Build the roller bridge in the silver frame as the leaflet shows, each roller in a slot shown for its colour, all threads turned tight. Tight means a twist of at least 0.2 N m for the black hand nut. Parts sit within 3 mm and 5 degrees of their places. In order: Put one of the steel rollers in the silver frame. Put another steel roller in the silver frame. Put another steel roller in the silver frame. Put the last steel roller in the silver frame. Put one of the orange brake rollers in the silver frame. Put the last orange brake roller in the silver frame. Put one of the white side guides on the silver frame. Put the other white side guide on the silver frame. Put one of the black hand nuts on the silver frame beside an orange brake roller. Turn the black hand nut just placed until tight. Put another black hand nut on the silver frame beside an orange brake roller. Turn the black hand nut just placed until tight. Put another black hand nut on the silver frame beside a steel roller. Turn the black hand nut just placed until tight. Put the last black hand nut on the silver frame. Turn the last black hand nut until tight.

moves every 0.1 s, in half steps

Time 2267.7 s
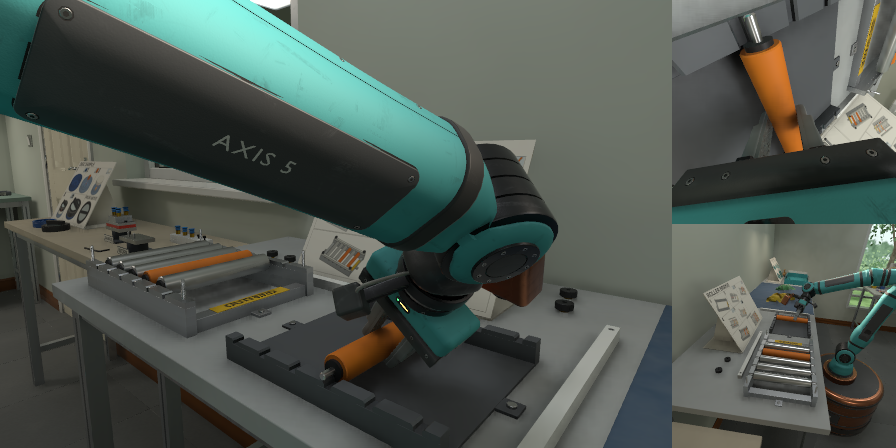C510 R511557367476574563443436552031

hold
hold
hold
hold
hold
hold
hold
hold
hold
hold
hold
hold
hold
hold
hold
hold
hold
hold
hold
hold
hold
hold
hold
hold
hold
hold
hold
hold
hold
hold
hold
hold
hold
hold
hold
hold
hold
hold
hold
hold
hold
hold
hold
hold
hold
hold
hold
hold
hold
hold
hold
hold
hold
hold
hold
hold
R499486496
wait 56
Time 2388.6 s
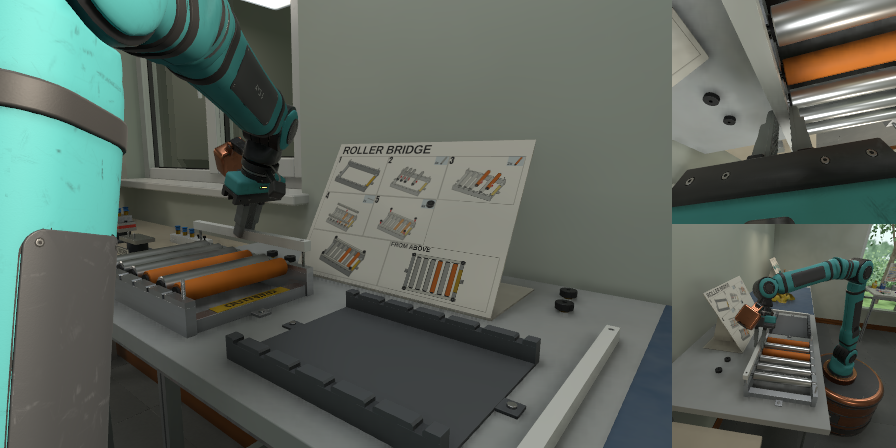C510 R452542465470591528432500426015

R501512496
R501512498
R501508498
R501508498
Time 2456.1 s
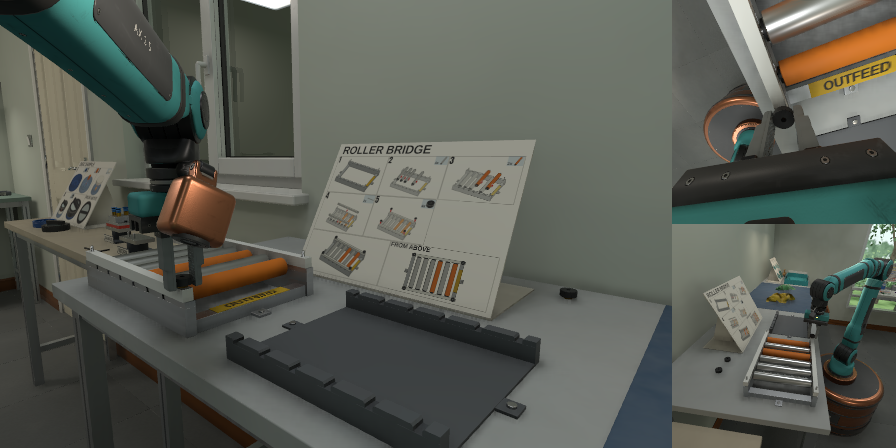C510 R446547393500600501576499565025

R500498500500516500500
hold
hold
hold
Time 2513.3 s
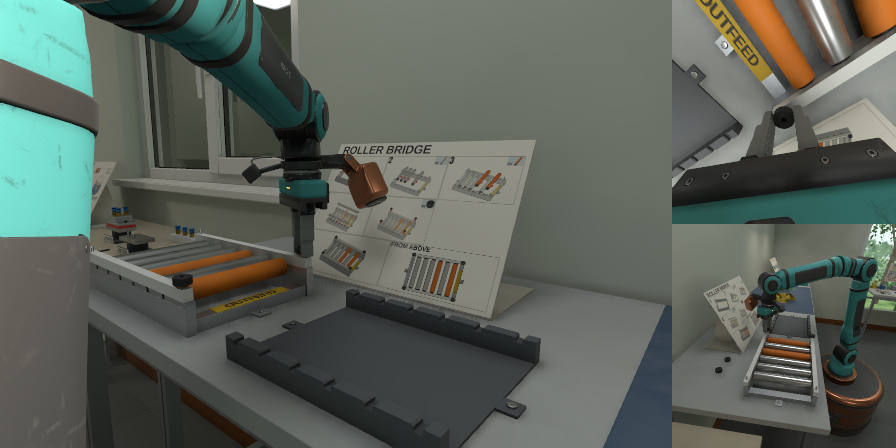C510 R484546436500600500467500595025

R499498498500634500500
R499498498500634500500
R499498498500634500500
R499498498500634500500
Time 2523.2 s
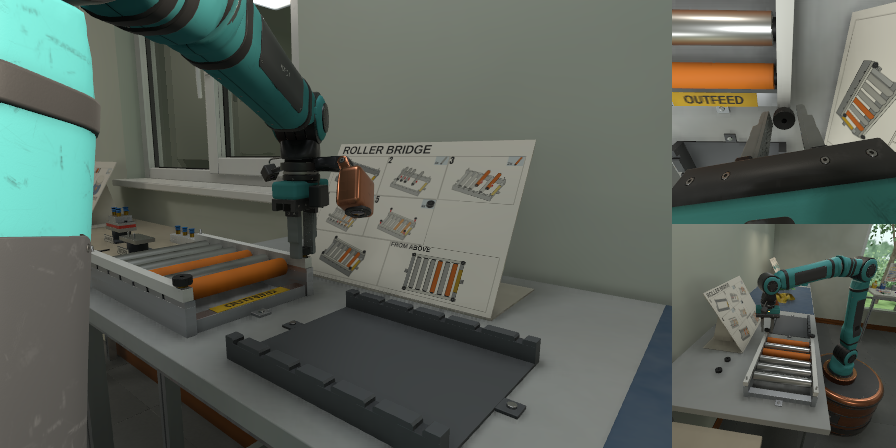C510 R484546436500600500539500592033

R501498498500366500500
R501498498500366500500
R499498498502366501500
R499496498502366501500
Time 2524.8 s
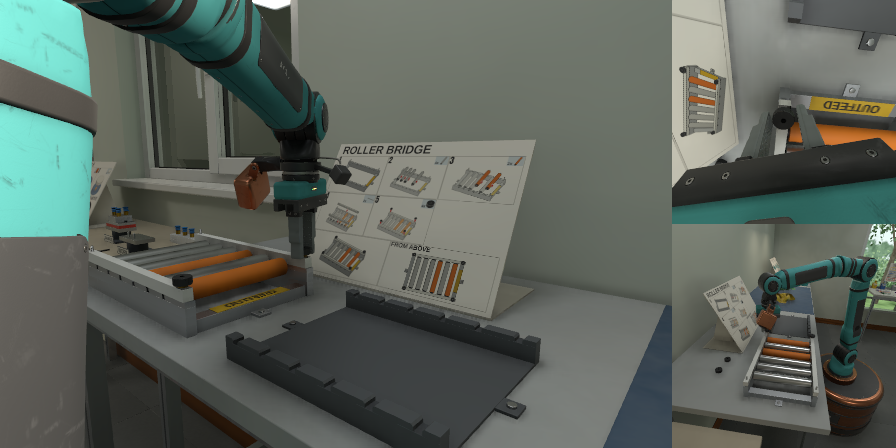C510 R484546436500600500469500405033

R501498498500366500500
R499498498500366500500
R499496498500366500500
R501498498498366499500
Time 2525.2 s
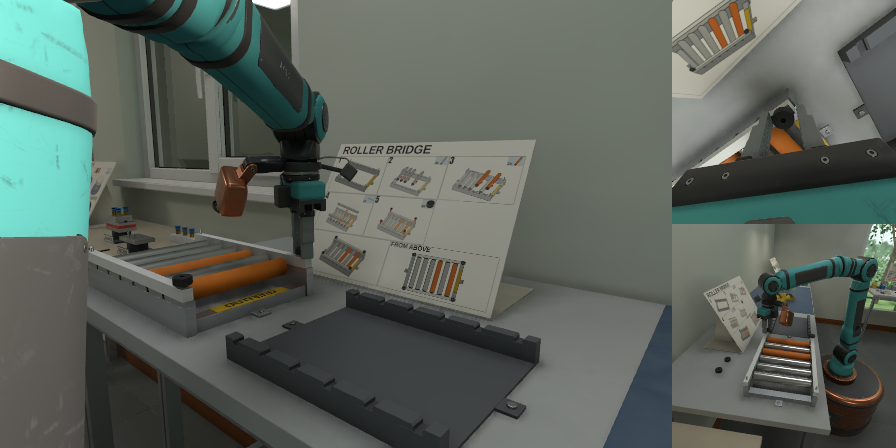C510 R484546436500600501548500412033

R501498498498370499500
R501498498498402499500
R501498498500446500467
hold
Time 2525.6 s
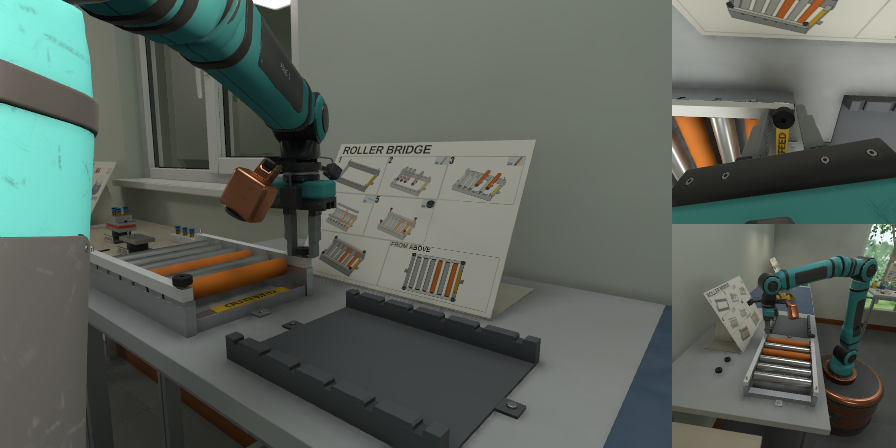C510 R484546436500600500590500457030

hold
hold
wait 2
R501498498500546500500
R501498498500590500500
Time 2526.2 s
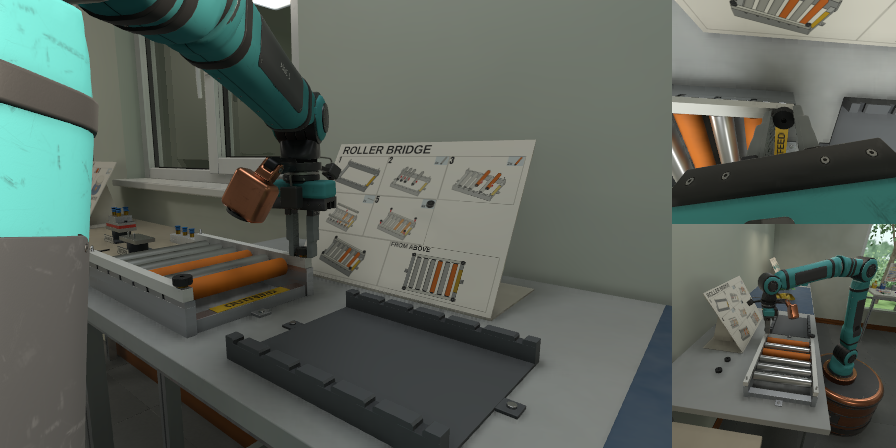C510 R484546436500600500588500453025

R501498498500624500500
R501498498500632500500
R501498498500634500500
R501498498500634500500
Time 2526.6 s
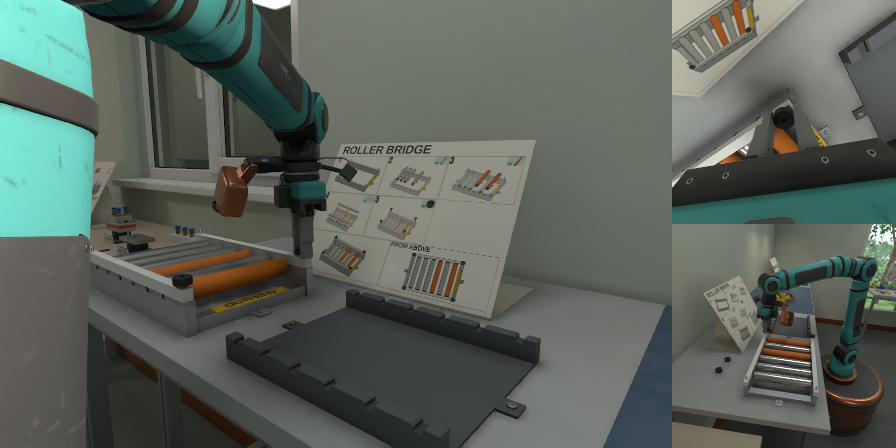C510 R484547436500600500531500405025

R501498498500634500500
R501498498500634500500
R501498498500634500500
R501498498502634501500
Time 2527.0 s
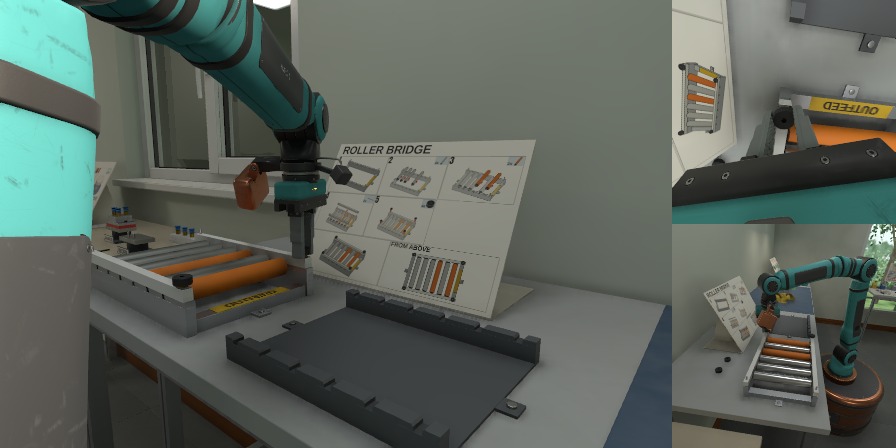C510 R484547436500600500453500412025

R501498498501634498500
R501498498501634498500
R501498496501634498500
R501498498502634499500
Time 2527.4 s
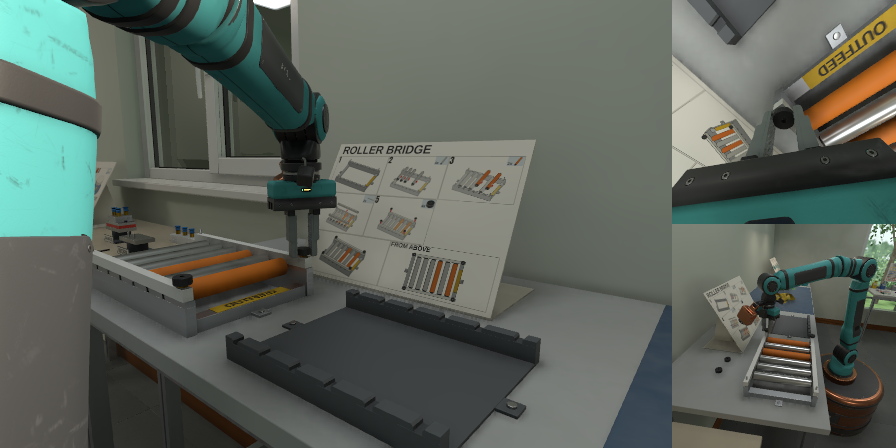C510 R484547436500600499404500473025

R501498496502634499500
R499498496501634498500
R499498496500634500500
R499498496500634500500
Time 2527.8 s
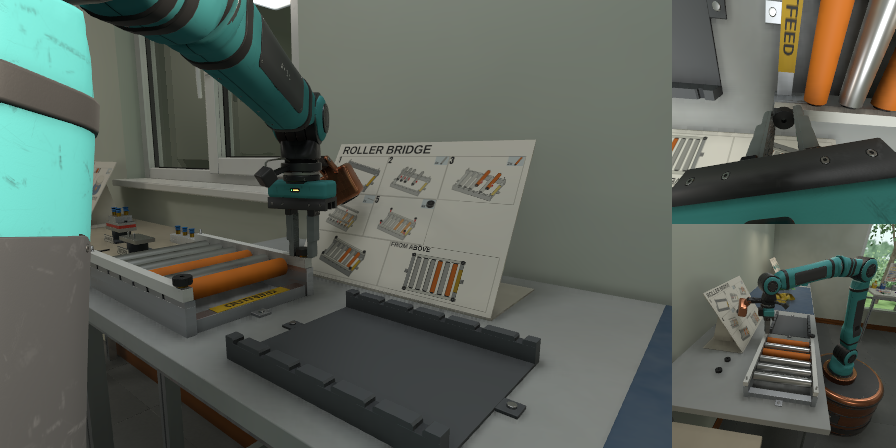C510 R484547436500600500414500551025

R499498498500634500500
R499498498500636500500
R499498498500636500500
R499498498500634500500
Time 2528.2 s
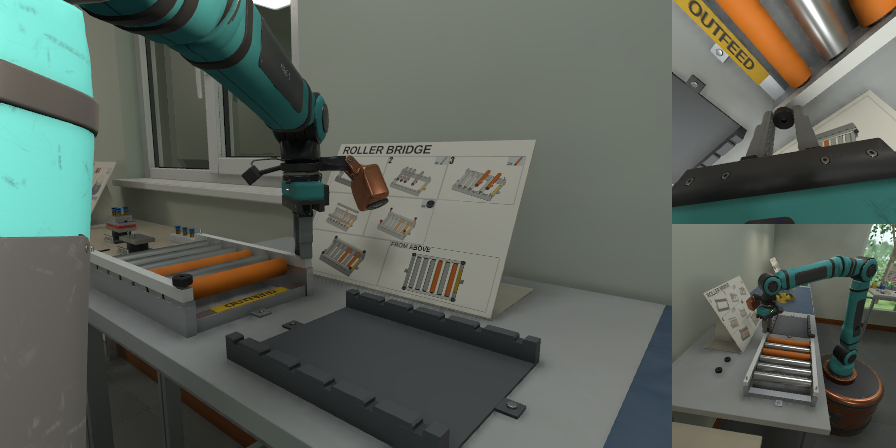C510 R484547436500600500477500597025

R499498498500634500500
R499498498499634502500
R499498498499634502500
R499498498499634502500
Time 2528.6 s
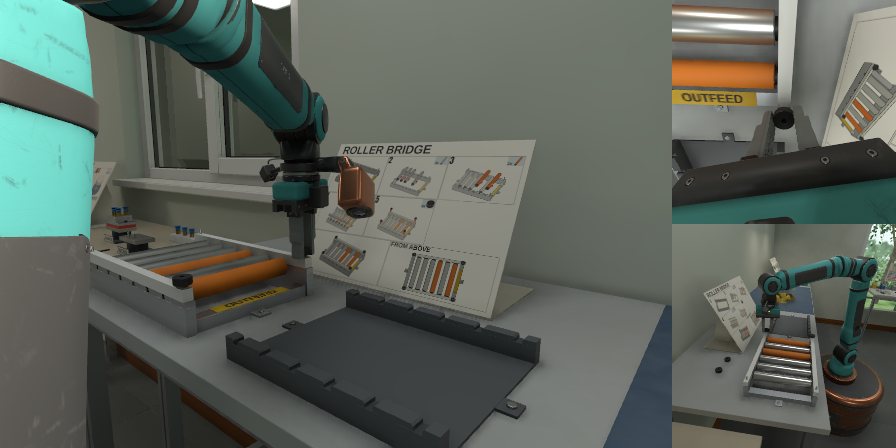C510 R484547436500600500554500584025

R501498498500634500500
R501498496500634500500
R501498498500500500500
hold
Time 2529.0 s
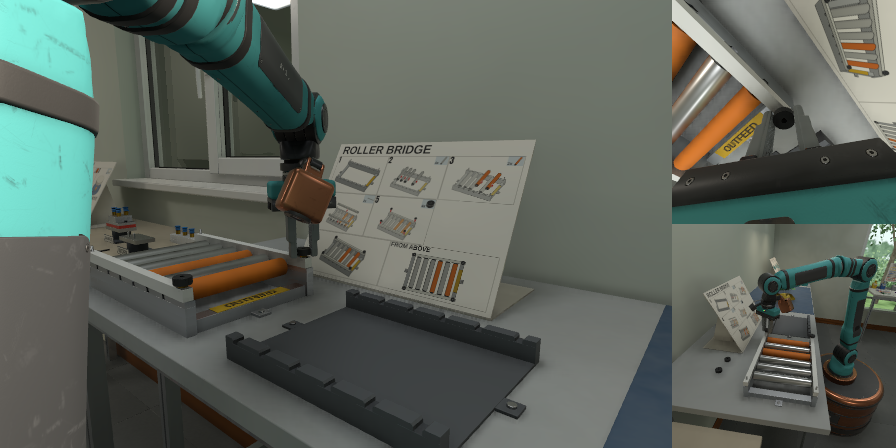C510 R484547436501600500595499531025

hold
hold
hold
hold
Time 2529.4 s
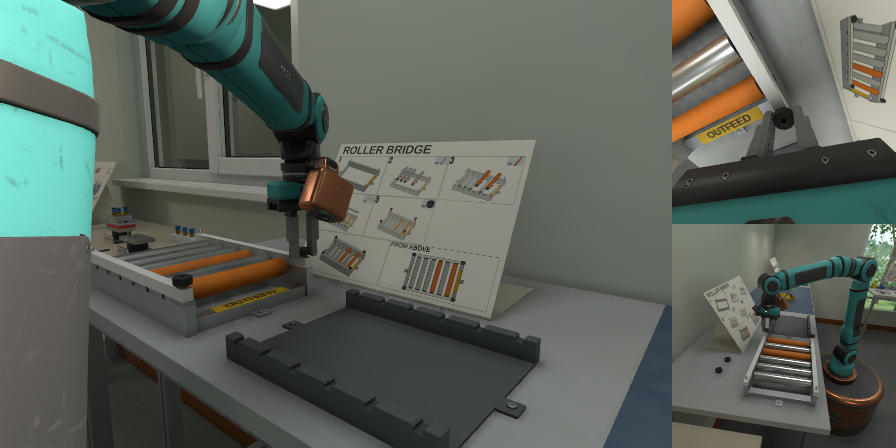C510 R484547436500600500583500556024

R501498498500506500500
R501498498500514500500
R501498498500522500500
R501498498502524501500
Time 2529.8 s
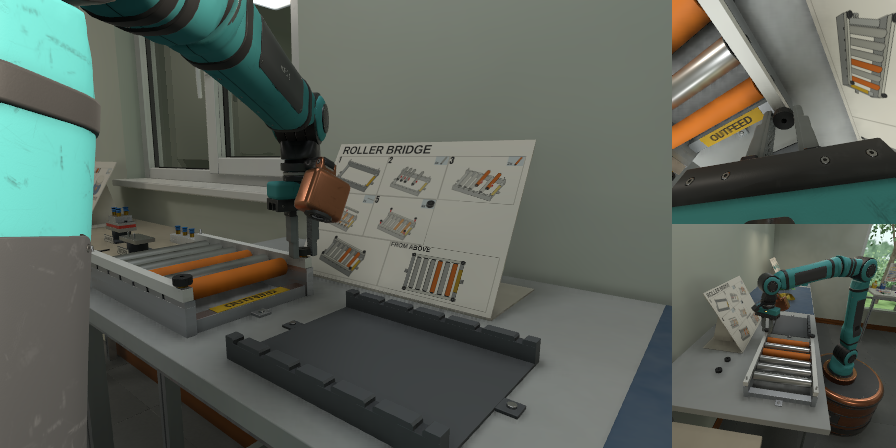C510 R484547436500600500587500550025

R501498498502526501500
R501498498500524500500
R501498498501518498500
hold
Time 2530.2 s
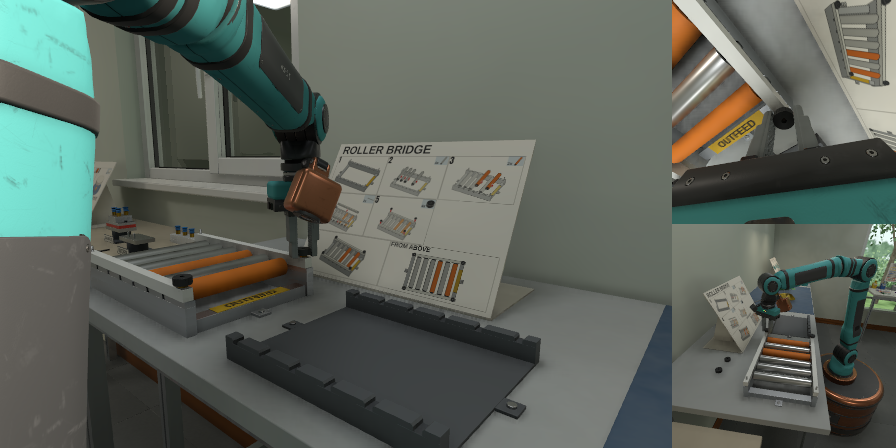C510 R484547436500600500592500539025

hold
hold
R501498498500508500500
R501498498500514500500
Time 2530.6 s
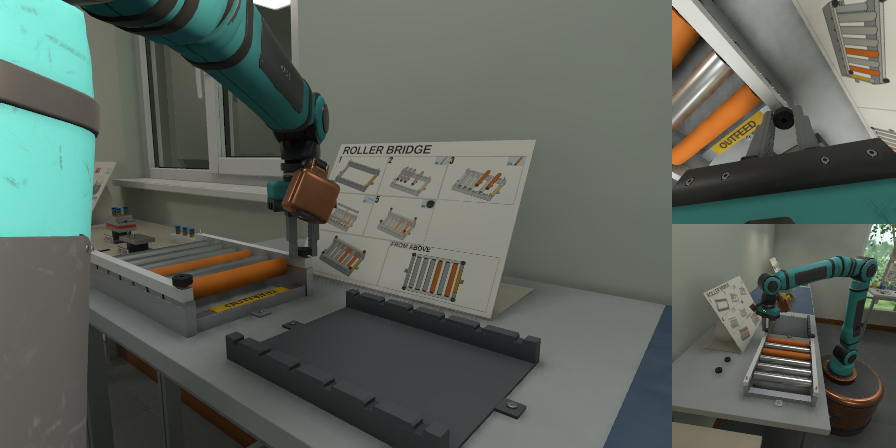C510 R484547436500600500593500537024

R501498498500520500500
R501498498500520500500
R501498498500516500500
hold
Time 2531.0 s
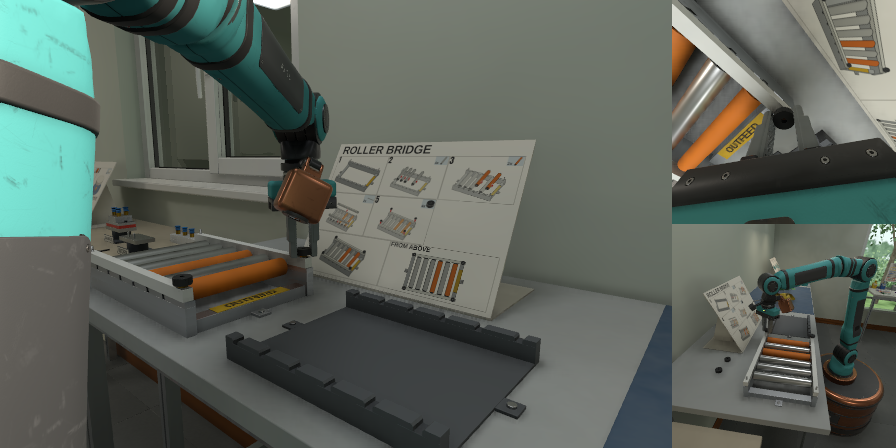C510 R484547436500600500596500527025

hold
hold
R500498500501508498500
R500498500501514498500
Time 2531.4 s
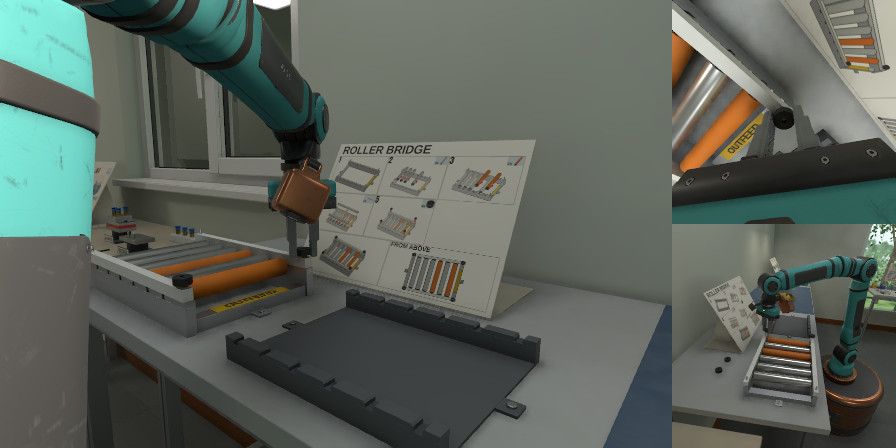C510 R484547436500600500597500525025

R501498498500520500500
R501498498500520500500
R501498498500516500500
hold
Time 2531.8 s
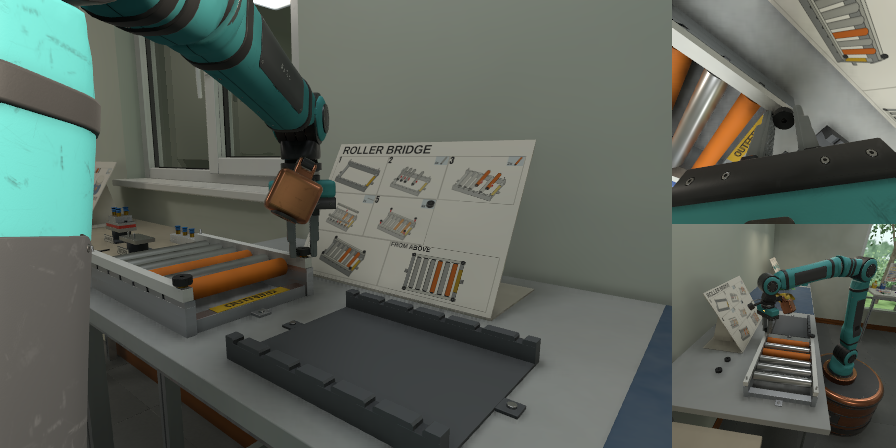C510 R484547436500600500599500515025

hold
hold
R501498498500500500500
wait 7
R501498498500500500510
R501498498500500500508
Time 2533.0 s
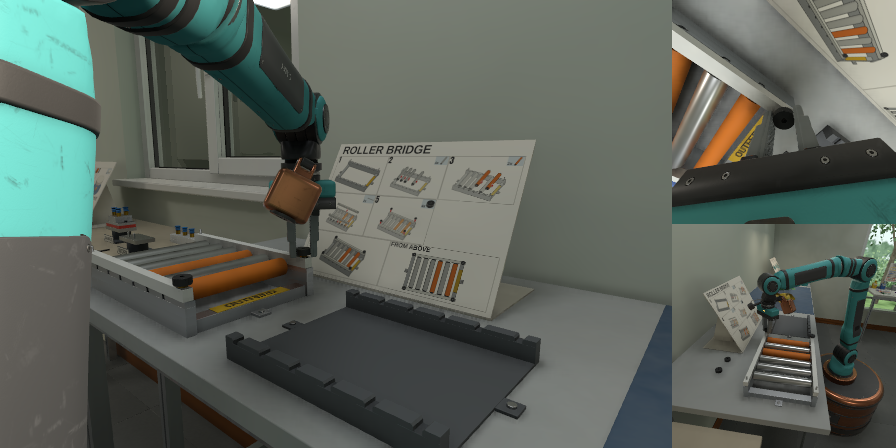C510 R484547436500600500599500515027

hold
hold
hold
R499496498502474499500
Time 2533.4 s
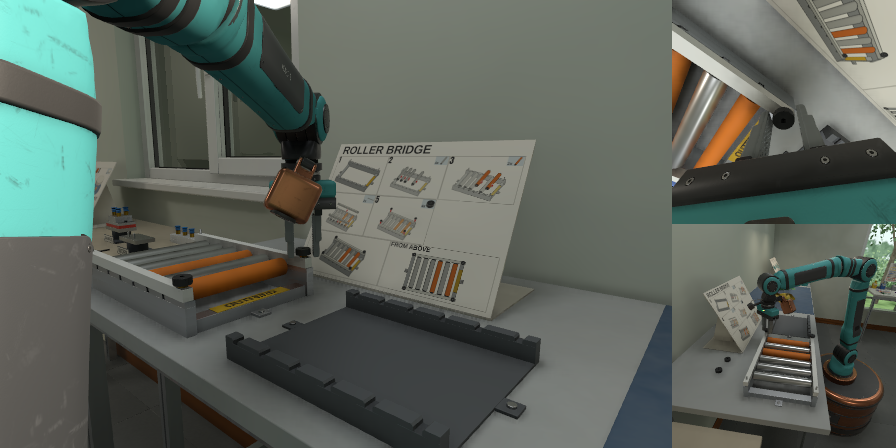C510 R484547436500600500599500515033

R498496499502432499500
R499494498501394498500
R501494498500374500500
R501496498500396500500
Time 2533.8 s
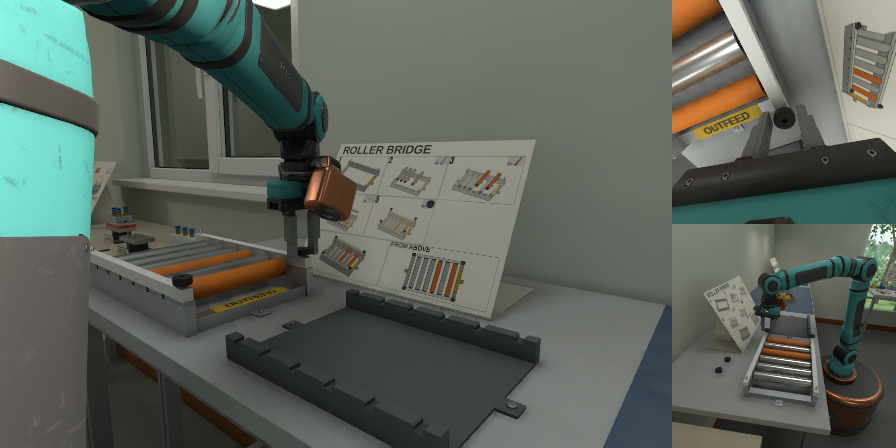C510 R484546436500600500573500568033

R501496498500438500467
hold
hold
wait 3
R501496498501508498500
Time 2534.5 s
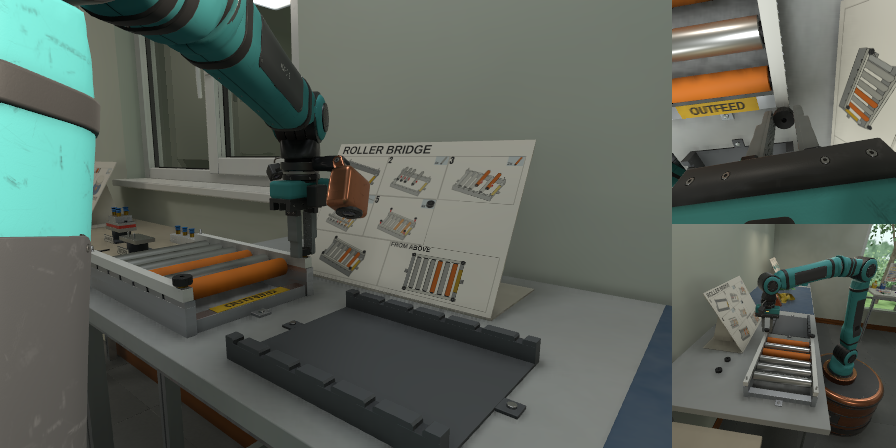C510 R484546436500600500560500580025

R501496498500516500500
R501496498500522500500
R501496498502524501500
R501496498502524501500
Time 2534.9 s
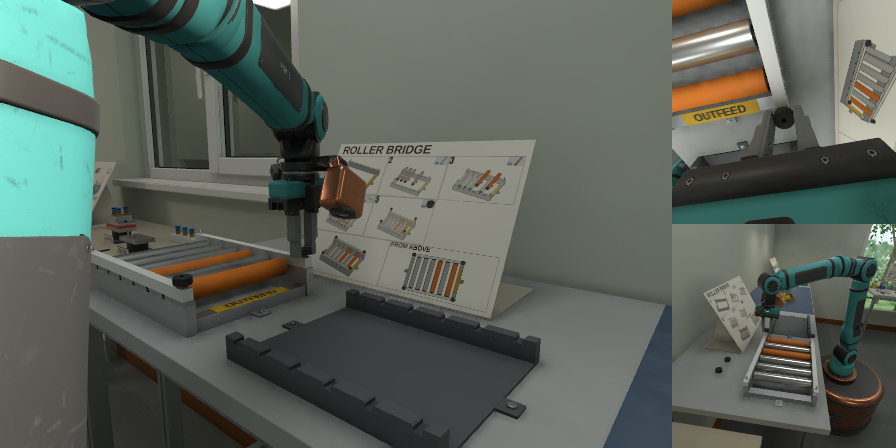C510 R484546436500600500568500574025

R501496498500524500500
hold
R501498498500510500500
hold
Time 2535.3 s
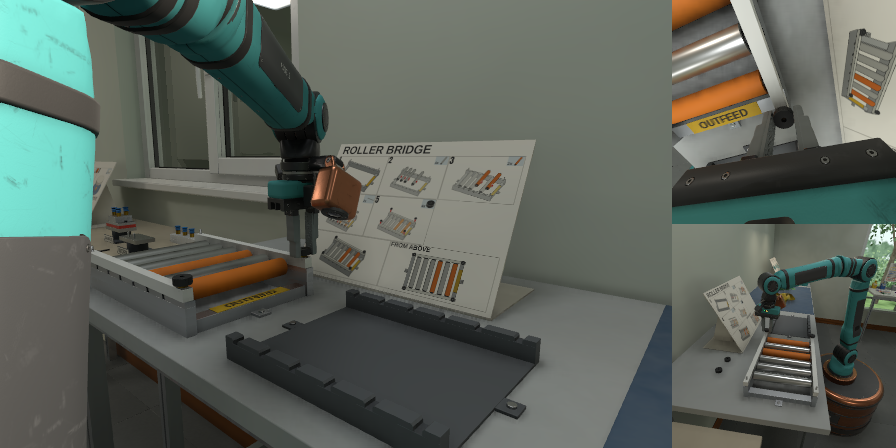C510 R484546436500600500574500567025

hold
hold
R498498499500502500510
R498498499500502500508
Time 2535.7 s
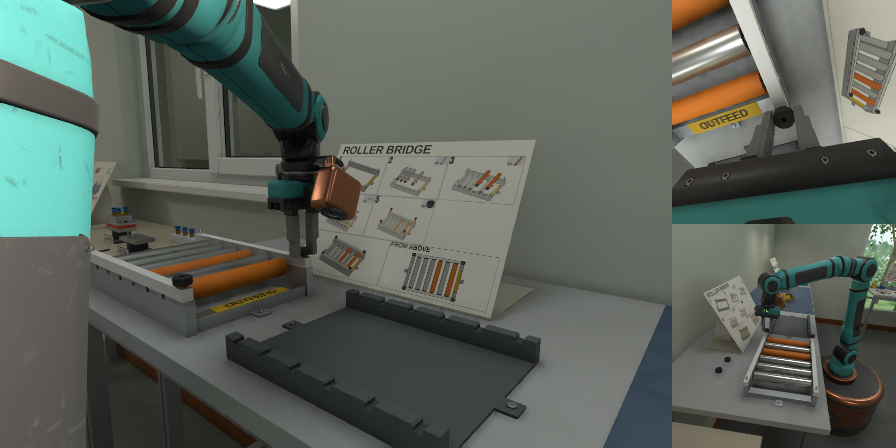C510 R484546436500600500575500566035

hold
R501496498
hold
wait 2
R501476498
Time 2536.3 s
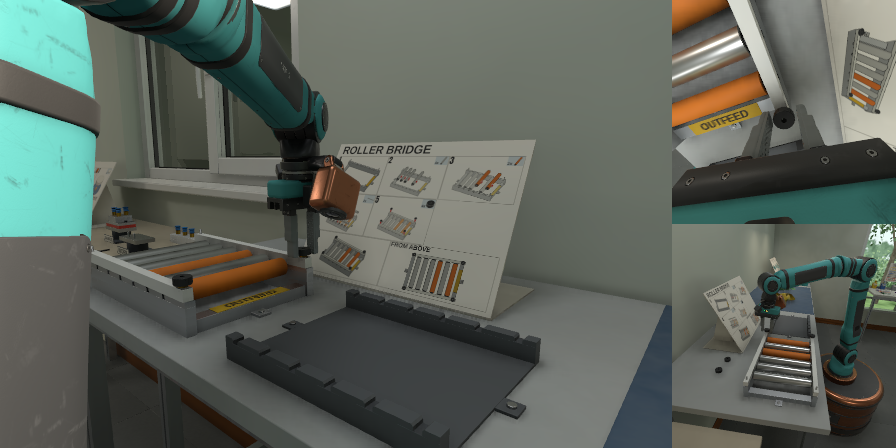C510 R484546436500600500575500566032

R501456498500498500505
R498440499502492499500
R496442501503486497500
R492452506504478495500
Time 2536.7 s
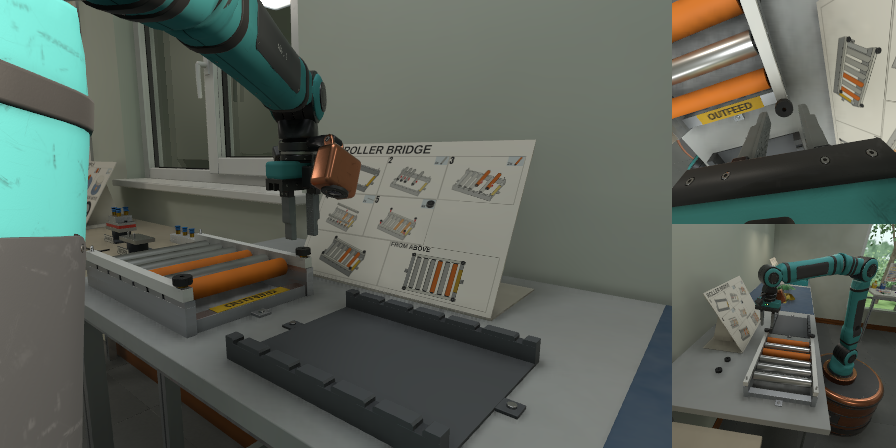C510 R483537436501600501572498570037

R489466509502470494500
R486476515504462493500
R483478516504458493500
R481478516505454491500
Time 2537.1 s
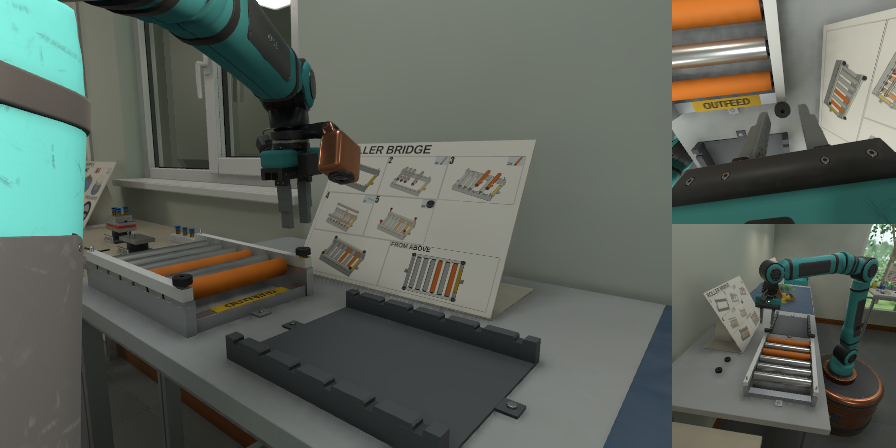C510 R481533439505600504554494584037

R481478516505454491500
R483478518505454491500
R483478518506454493500
R483476518506454493500
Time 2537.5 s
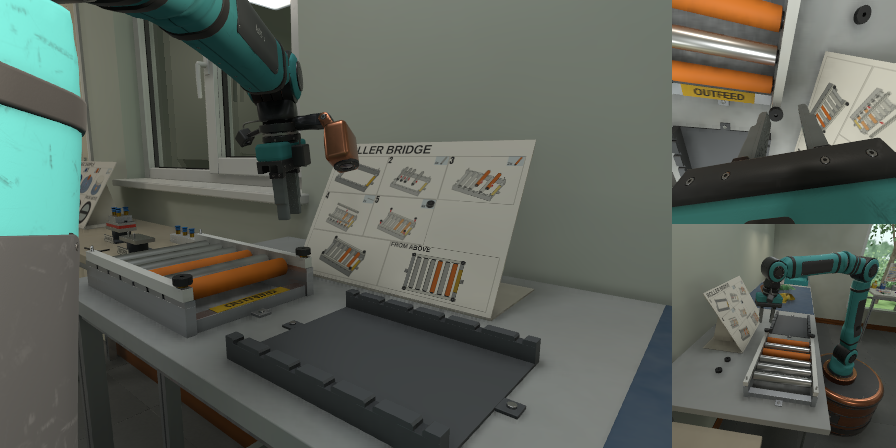C510 R478529442508599508529490595037

R483478516505454491500
R481476516505454491500
R481478518505454491500
R481478518506454491500
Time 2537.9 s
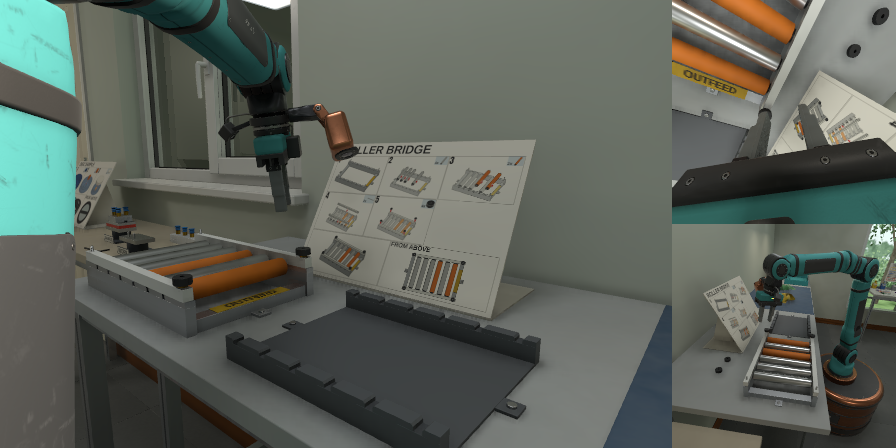C510 R474526446511599513501487599037

R481478518506454491500
R481476516506452491500
R481476518505452491500
R481478518505454491500
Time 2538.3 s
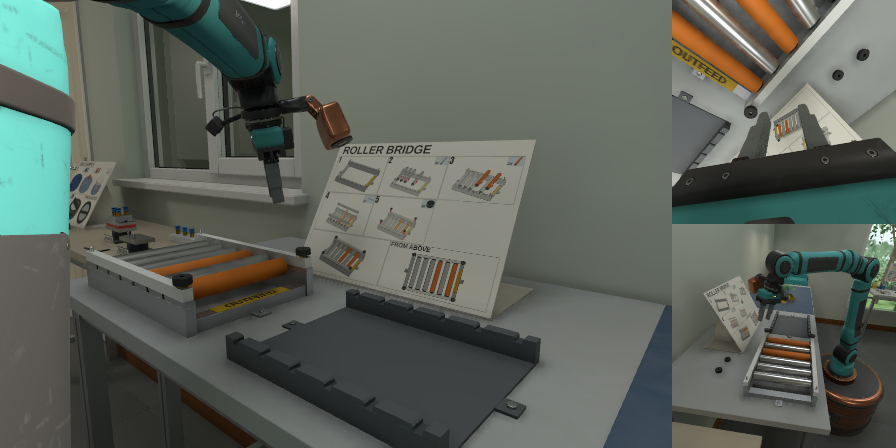C510 R471522449511597519472485595037

R481478518504454493500
R481478518506454493500
R483476518506454493500
R481476518506454491500
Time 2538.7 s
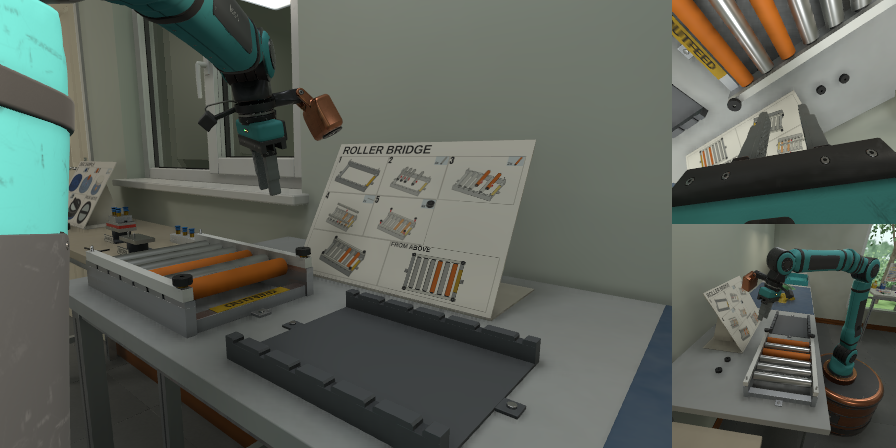C510 R468519453510596525446484583037

R481476516505454491500
R479478515505454491500
R481480518504454493500
R482482520504454493500
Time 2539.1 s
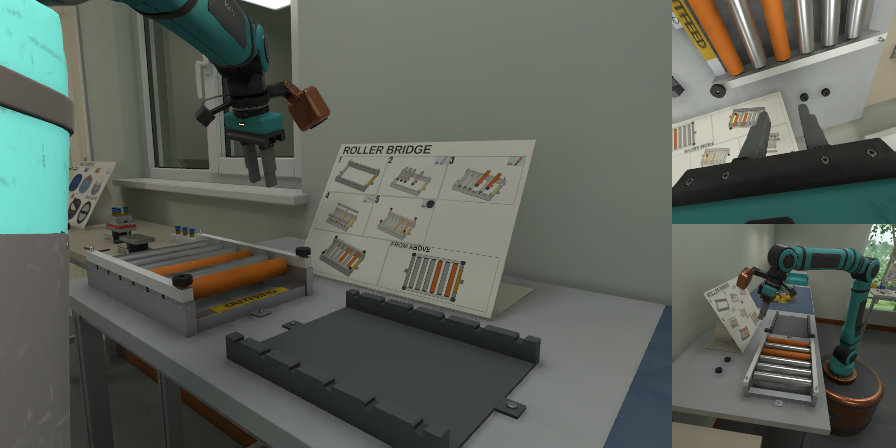C510 R464516456507595529425486564037

R486486521504454493500
R487492523502452492500
R491500525500452494500
R494506529498454493500
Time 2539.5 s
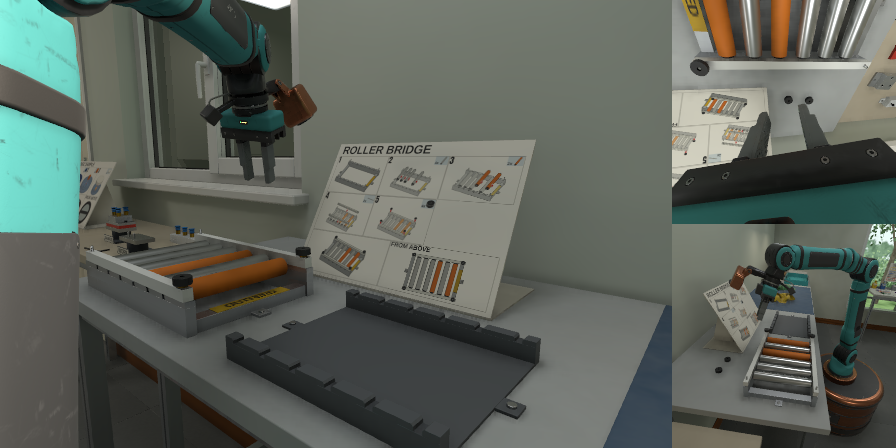C510 R462515460503595531409490540037

R497512532496454493500
R501518534494454492500
R505526535491454494500
R510532540491454495500
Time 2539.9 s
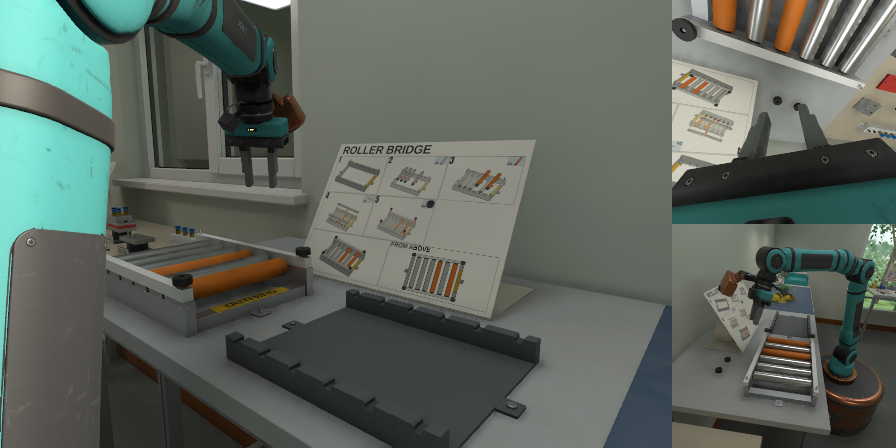C510 R462519467499596527401495514037

R514538541489454495500
R517544544487456494500
R519548545485456494500
R520552547485456494500
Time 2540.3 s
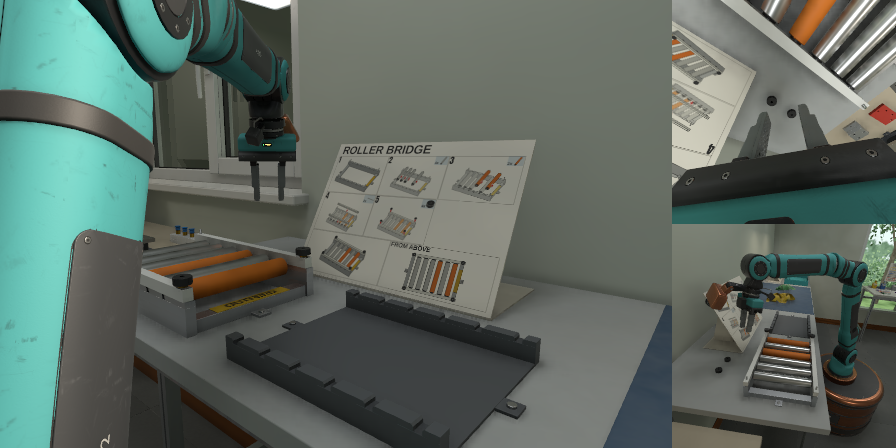C510 R465527475496598519401499487037

R522554548486456492500
R524556548486456492500
R524556548484456491500
R525554546483458493500
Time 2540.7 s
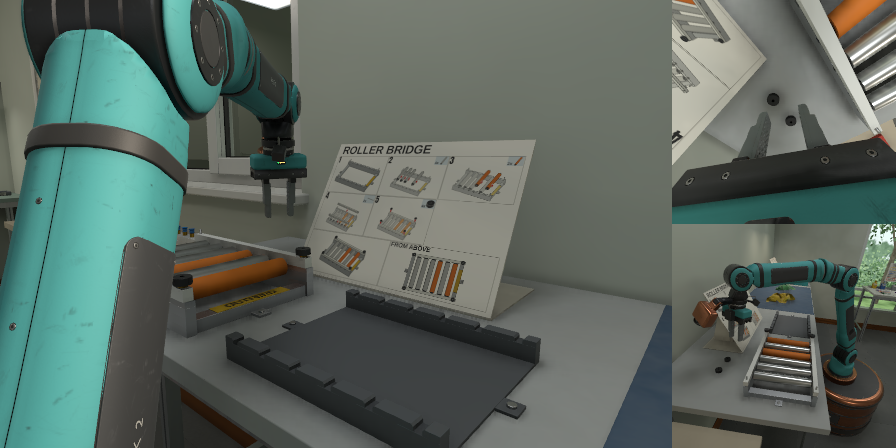C510 R469537483498600509408501461037

R523552544485462494500
R519550536489468495500
R515550527491474495500
R510548517495484496500
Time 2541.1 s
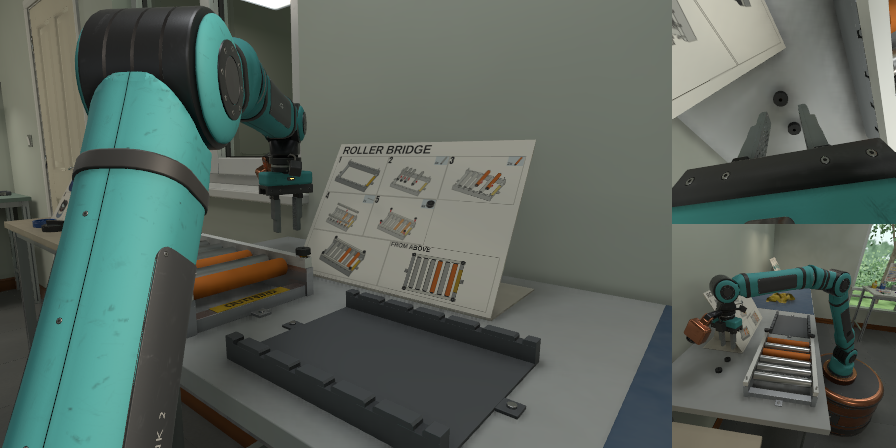C510 R472546490500600501417500444037

R506542508496490499500
R504526501
R502512499
hold
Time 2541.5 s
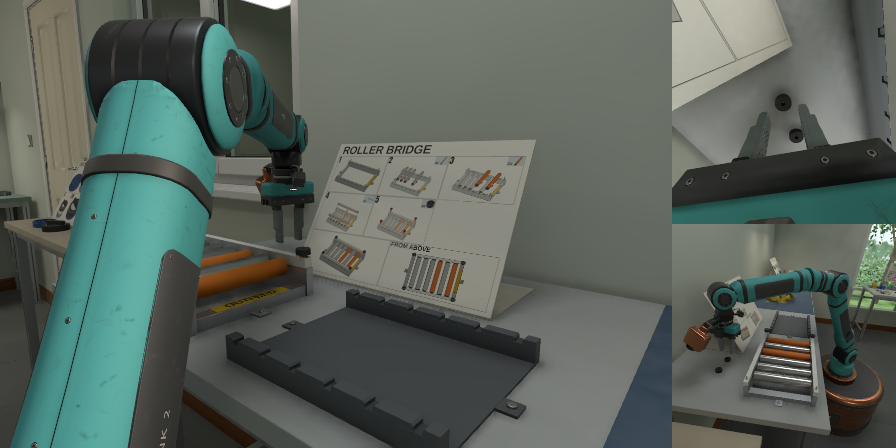C510 R472551491500600500419500442037

hold
hold
R501510498
R501524498
R502536499
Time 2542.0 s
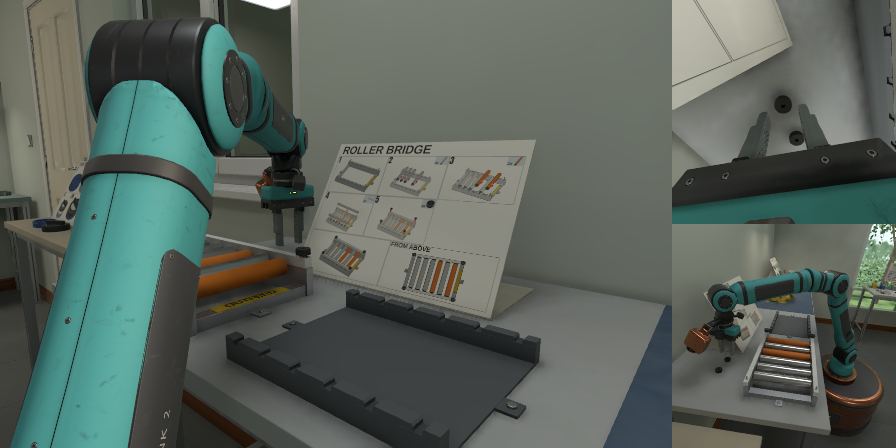C510 R472554491500600500419500442037

R502538499
R502534499
R501530498
R501526498
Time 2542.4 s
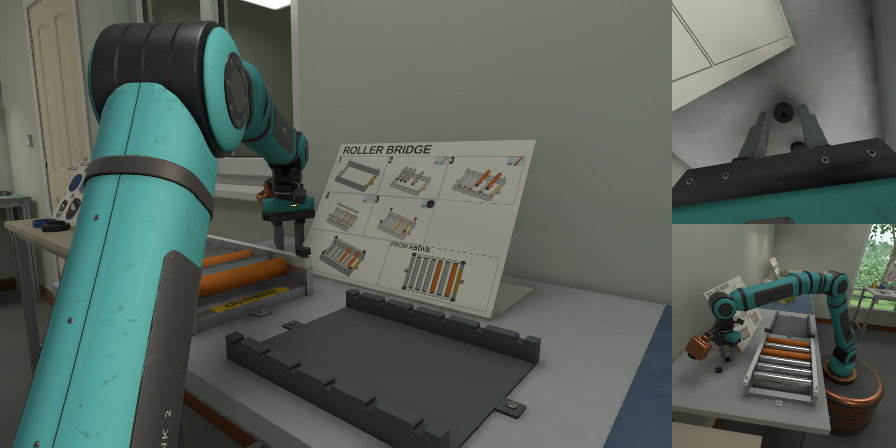C510 R472560491500600500419500442037

R501522498
R501514498
hold
hold
